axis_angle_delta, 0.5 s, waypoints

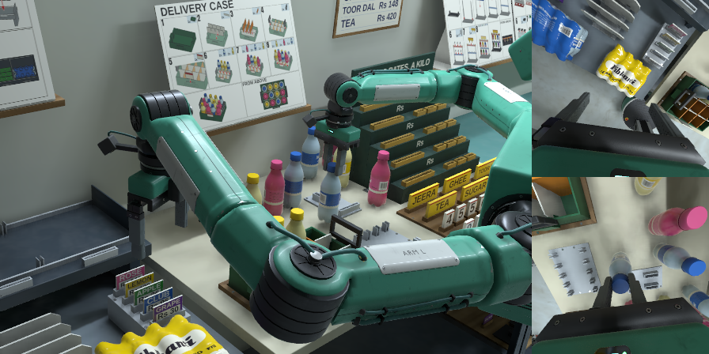R 575 -296 163, -1 0 -100, 94 -34 -1, 29. L 601 420 309, 0 0 -100, 0 -100 0, 110. Base. Camera 30 1241 901, 39 -81 -43, -89 -46 7

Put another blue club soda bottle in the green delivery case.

right position: -3.3 17.8 8.8; rotation: -0.08 -1.00 0.00 0.4; gripper: 0.0
left position: 0.0 0.1 0.0
base: 0.0 0.0 0.0
